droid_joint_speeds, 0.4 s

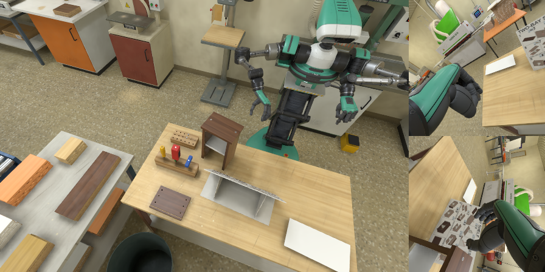R joints 81 66 -63 96 95 -58 -60, 579 -280 389, 57 -16 -81, 26 97 -1, 53, tips 15 13 124, 21 80 126, 4 82 125, -12 82 122, -27 80 110. L joints 117 47 -100 125 -126 89 -88, 485 128 405, 29 8 -95, -92 -24 -30, 0, tips 21 -44 80, 18 -48 125, 6 -44 75, -10 -40 66, -22 -39 60. Torso joints 355. Base. Camera 1399 -322 1209, -58 -18 -80, -33 94 3

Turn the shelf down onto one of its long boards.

[-0.03, 0.22, -0.04, 0.32, -0.22, -0.13, -0.39, 0.53, 0.003, 0.003, 0.000, 0.000, -0.009, 0.000, 0.000, -0.005, 0.000, 0.000, -0.006, 0.000, 0.000, 0.000, 0.000, 0.00, 0.00, 0.00, 0.00, 0.00, 0.00, 0.00, 1.00, 0.000, 0.000, 0.000, 0.000, 0.000, 0.000, 0.000, 0.000, 0.000, 0.000, 0.000, 0.000, 0.000, 0.000, 0.000, 0.000, 0.000, 0.000, 0.000]
